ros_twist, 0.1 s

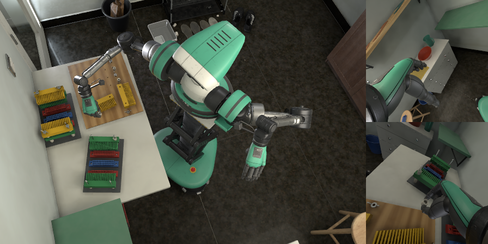R 373 -385 133, -17 13 -98, 64 77 -1, 6, tips 15 32 124, 16 60 125, 7 45 63, -10 42 56, -22 42 51. L 198 401 482, 1 0 -100, -87 -50 -1, 96, tips 15 12 123, 21 -106 124, 4 -106 125, -13 -107 122, -28 -104 102. Base. Camera 727 388 1766, -35 -22 -91, -65 75 7

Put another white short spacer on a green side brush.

right_twist: {linear: {x: 0.190, y: 0.106, z: 0.078}, angular: {x: 0.03, y: 0.03, z: -0.30}}
right_gripper: {position: 0.000}
right_thumb: {thumb_x: 0.000, thumb_y: 0.000, thumb_z: 0.000}
right_index: {index_x: 0.000, index_y: 0.000, index_z: 0.000}
right_middle: {middle_x: 0.000, middle_y: 0.000, middle_z: 0.000}
right_ring: {ring_x: 0.000, ring_y: 0.000, ring_z: 0.000}
right_little: {little_x: 0.000, little_y: 0.000, little_z: 0.000}
left_twist: {linear: {x: 0.000, y: 0.000, z: 0.000}, angular: {x: 0.00, y: 0.00, z: 0.00}}
left_gripper: {position: 0.096}
left_thumb: {thumb_x: 0.000, thumb_y: 0.000, thumb_z: 0.000}
left_index: {index_x: 0.000, index_y: 0.000, index_z: 0.000}
left_middle: {middle_x: 0.000, middle_y: 0.000, middle_z: 0.000}
left_ring: {ring_x: 0.000, ring_y: 0.000, ring_z: 0.000}
left_little: {little_x: 0.000, little_y: 0.000, little_z: 0.000}
cmd_vel: {linear: {x: 0.000, y: 0.000}, angular: {z: 0.00}}
